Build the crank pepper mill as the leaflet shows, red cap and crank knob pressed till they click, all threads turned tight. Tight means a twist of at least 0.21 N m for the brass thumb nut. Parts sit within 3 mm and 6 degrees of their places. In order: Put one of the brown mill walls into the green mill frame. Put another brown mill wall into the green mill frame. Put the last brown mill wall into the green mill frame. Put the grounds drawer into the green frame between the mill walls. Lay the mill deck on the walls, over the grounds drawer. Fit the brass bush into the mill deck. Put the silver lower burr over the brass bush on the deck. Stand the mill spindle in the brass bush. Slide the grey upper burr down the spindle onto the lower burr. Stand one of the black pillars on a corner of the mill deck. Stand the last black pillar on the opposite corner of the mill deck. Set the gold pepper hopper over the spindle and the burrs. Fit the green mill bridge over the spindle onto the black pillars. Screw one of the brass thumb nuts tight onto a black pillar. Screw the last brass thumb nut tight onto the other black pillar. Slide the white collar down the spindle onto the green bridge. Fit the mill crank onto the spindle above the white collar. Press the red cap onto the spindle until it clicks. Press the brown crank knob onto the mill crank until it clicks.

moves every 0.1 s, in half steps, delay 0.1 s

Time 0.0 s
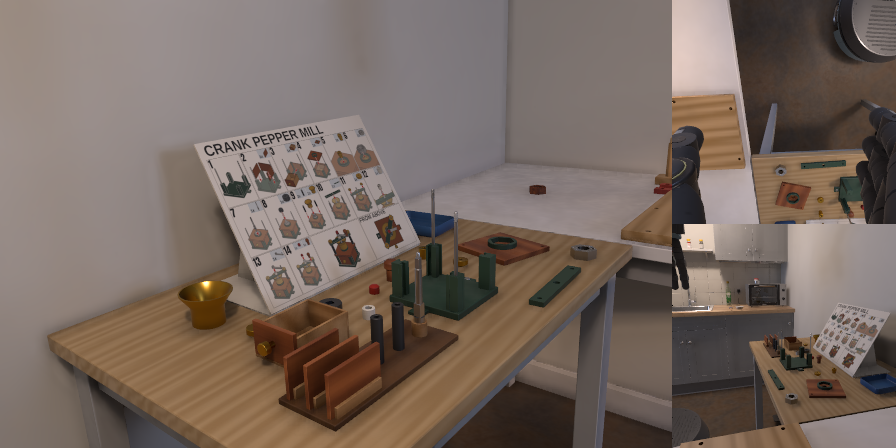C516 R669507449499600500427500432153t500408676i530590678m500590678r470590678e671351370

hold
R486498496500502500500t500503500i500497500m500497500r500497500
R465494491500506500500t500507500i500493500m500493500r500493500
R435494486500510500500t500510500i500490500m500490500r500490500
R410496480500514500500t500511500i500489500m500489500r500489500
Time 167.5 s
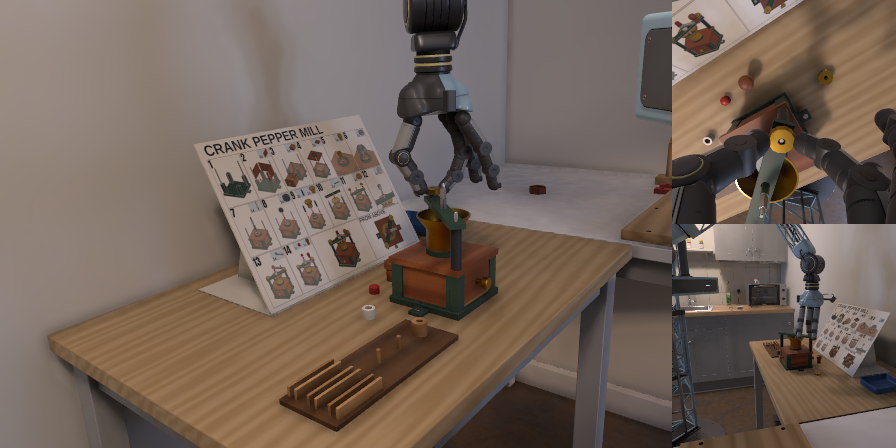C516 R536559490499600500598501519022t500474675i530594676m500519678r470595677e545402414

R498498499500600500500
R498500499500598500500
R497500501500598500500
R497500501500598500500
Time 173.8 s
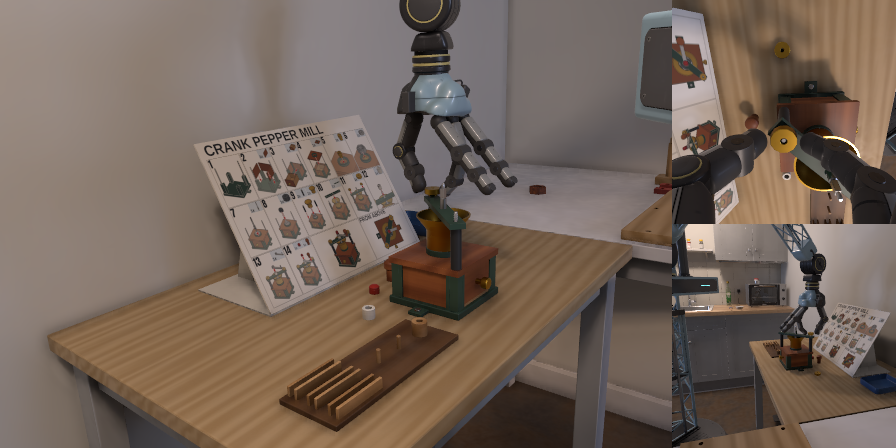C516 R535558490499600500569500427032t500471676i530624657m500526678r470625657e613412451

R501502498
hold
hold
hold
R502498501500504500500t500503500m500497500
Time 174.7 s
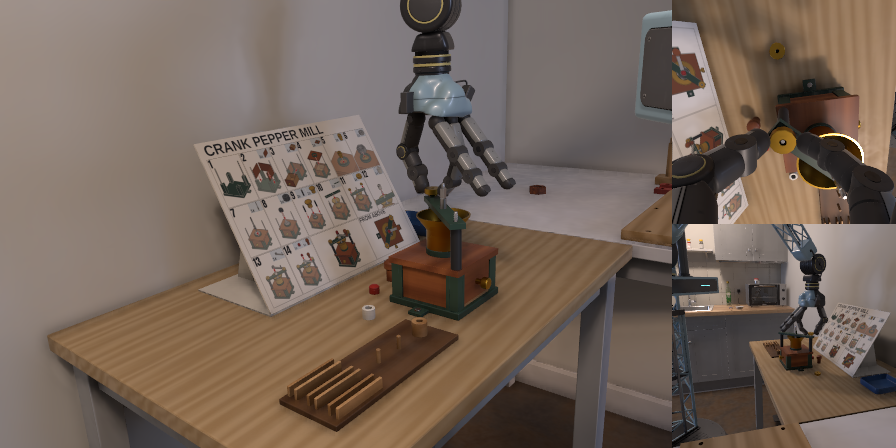C516 R535558489499600500555500416025t500475676i530624657m500522678r470625657e611410450

R500500500500584500500t500506497i500496503m500490496r500496504
R500500500500594500500t500509497i500492507m500486495r500491507
R500498500500598500500i500492507m500488496r500491508
R500498500500600500500t500509498i500492506m500487496r500492506
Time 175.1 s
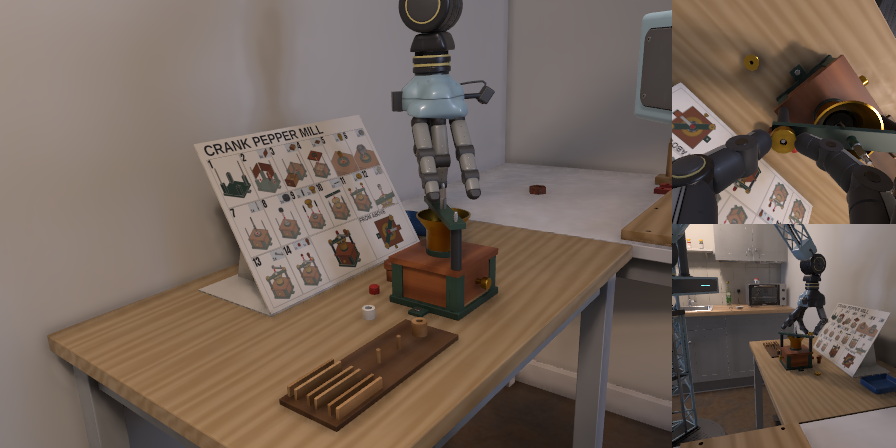C516 R535559490499600500501500400021t500476675i530620661m500520677r470619662e605407447

R500500500500602500500t500509497i500492506r500492506
R500500500498604499500i500492505r500492505
R501500498498604499500i500492505r500492505
R500500500500604500500i500492505r500492505
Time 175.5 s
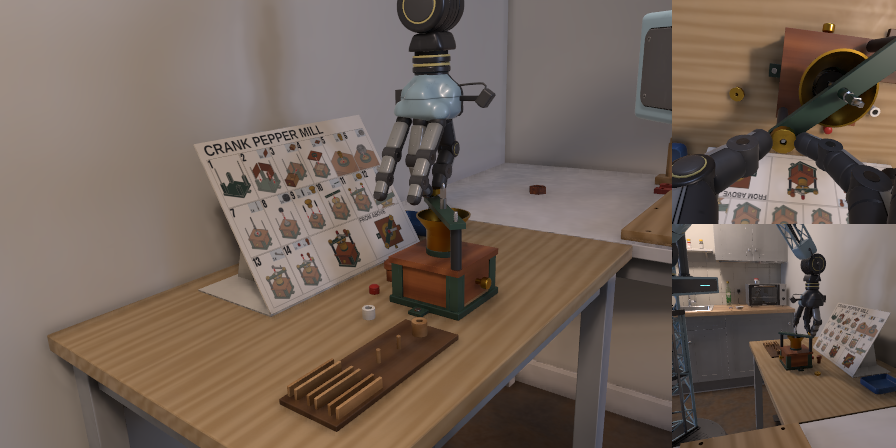C516 R535559490499600499432499427021t500477675i530610668m500521677r470609669e596402442

R501498498500604500500i500492505r500492505
R500500500500606500500i500493504r500492504
R500500500498608499500
R500498500498612499500
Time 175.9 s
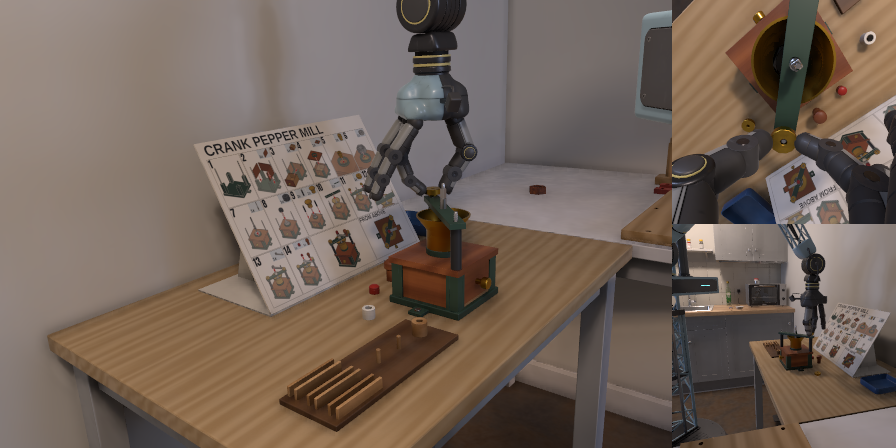C516 R535559490499600500400499505021t500477675i530601674m500520678r470599675e583398436

R500500500500614500500i500498501r500496502
R501500498501614498500
R501498498501614498500
R500500500500614500500
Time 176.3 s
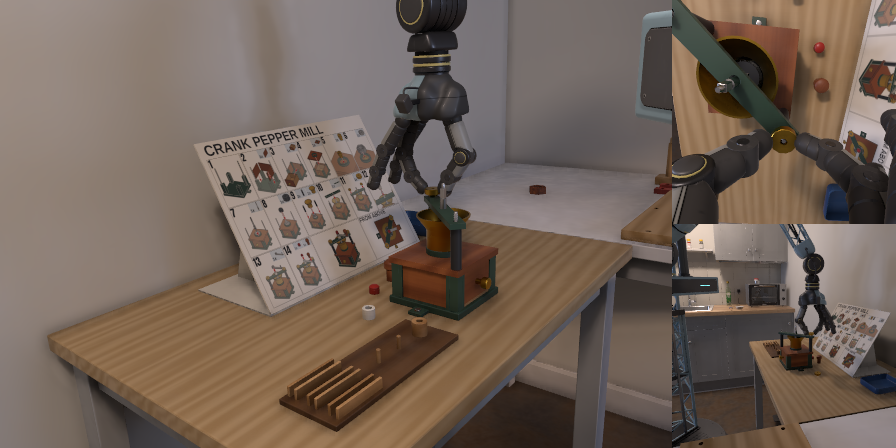C516 R535559490499600500429500571021t500477675i530599675m500521678r470596676e575397431

R500500500500614500500
R501500498500614500500
R501500498500612500500
R503498499498610499500
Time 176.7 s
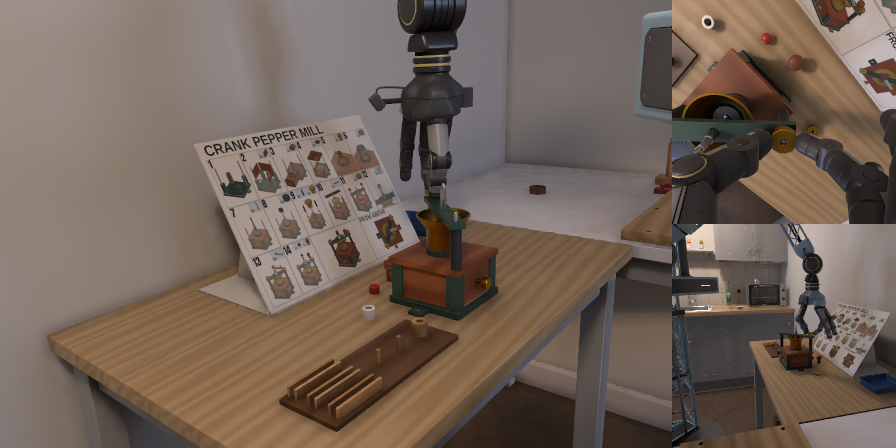C516 R535559490499600500506500600021t500477675i530599675m500521678r470595676e564397425

R503498499498610499500
R500500500500610500500
R501500498501608498500i500498500m500486495
R501500498501606498500
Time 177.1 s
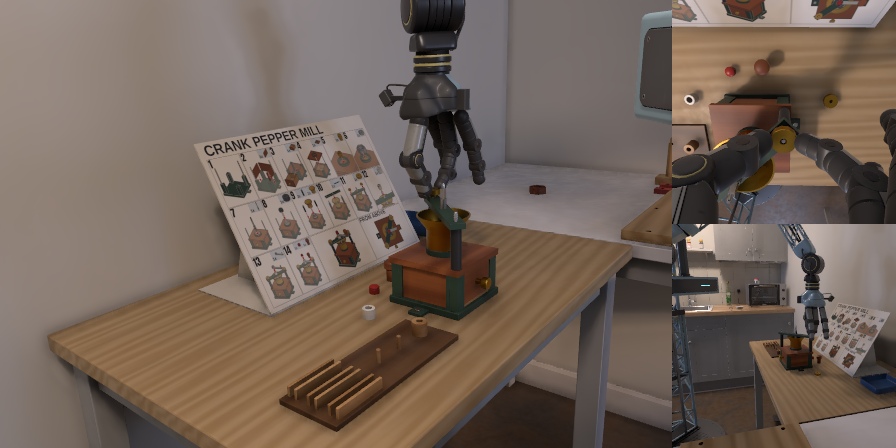C516 R536559490499600500576501565021t500477675i530599675m500520678r470595676e554399420

R500500500500606500500
R501500498500604500500i500498501e449522468
R501500498498602499500
R500498500499600497500
